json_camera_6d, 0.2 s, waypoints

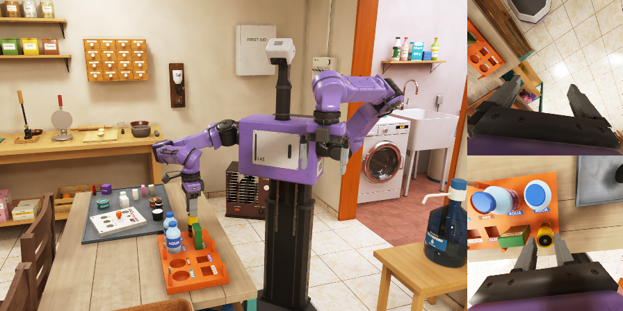R -154 204 1305, 0 96 29, -36 -27 90, 35. L 243 30 961, 0 96 29, 90 12 -42, 94. Base. Camera 1534, 0 -96 -29
{"right": {"position": [-0.154, 0.204, 1.305], "rotation": [-0.934, 0.105, -0.341, -0.357, -0.267, 0.895], "gripper": 0.035}, "left": {"position": [0.243, 0.030, 0.961], "rotation": [0.440, -0.258, 0.860, 0.898, 0.123, -0.422], "gripper": 0.094}, "base": [0.000, 0.000, 0.000]}

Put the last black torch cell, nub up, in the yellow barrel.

{"right": {"position": [-0.154, 0.205, 1.305], "rotation": [-0.934, 0.105, -0.342, -0.357, -0.267, 0.895], "gripper": 0.035}, "left": {"position": [0.243, 0.030, 0.961], "rotation": [0.440, -0.258, 0.860, 0.898, 0.123, -0.422], "gripper": 0.094}, "base": [0.000, 0.000, 0.000]}
